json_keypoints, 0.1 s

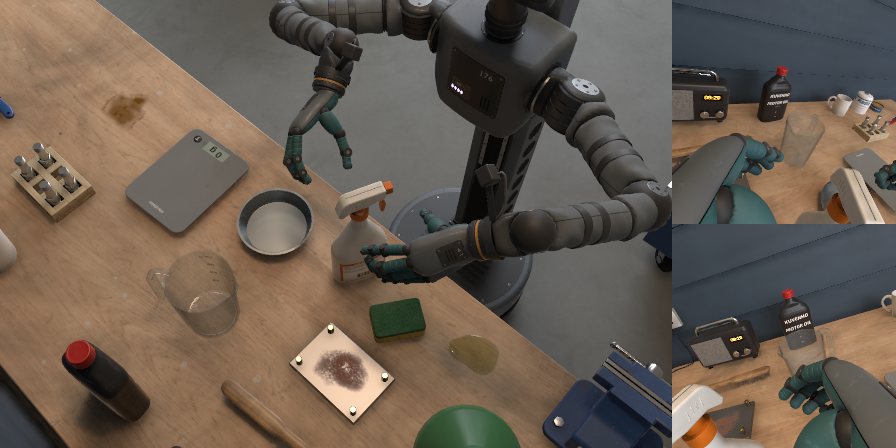R 482 -49 220, 33 74 -58, 93 -37 5, 62, tips 15 8 125, 21 85 125, 4 85 125, -12 86 122, -27 88 110. L 515 143 262, -12 -76 -64, -99 15 0, 96, tips 15 12 123, 21 -106 124, 4 -106 125, -13 -107 122, -28 -104 102. Camera 957 468 1232, -35 -37 -86, -69 72 -3
{"right": {"points": [442.8, -138.1, 289.6, 444.1, -33.6, 217.7, 520.1, -64.1, 221.6], "thumb": [15.2, 8.3, 124.5], "index": [21.0, 85.4, 125.4], "middle": [4.1, 85.2, 125.2], "ring": [-12.4, 85.8, 121.7], "little": [-27.1, 88.1, 109.5]}, "left": {"points": [528.7, 234.2, 338.3, 457.3, 151.2, 262.3, 572.0, 133.9, 262.0], "thumb": [15.0, 12.0, 123.1], "index": [21.1, -105.7, 124.2], "middle": [4.0, -106.2, 125.3], "ring": [-12.5, -106.9, 121.5], "little": [-28.1, -104.4, 102.2]}}

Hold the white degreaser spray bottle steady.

{"right": {"points": [430.8, -128.3, 269.6, 439.7, -14.9, 213.2, 514.4, -50.0, 215.1], "thumb": [15.3, 7.9, 124.5], "index": [21.0, 86.0, 125.3], "middle": [4.1, 85.7, 125.4], "ring": [-12.5, 85.6, 121.7]}, "left": {"points": [531.6, 230.7, 335.8, 460.0, 145.9, 262.0, 574.7, 128.5, 261.9]}}
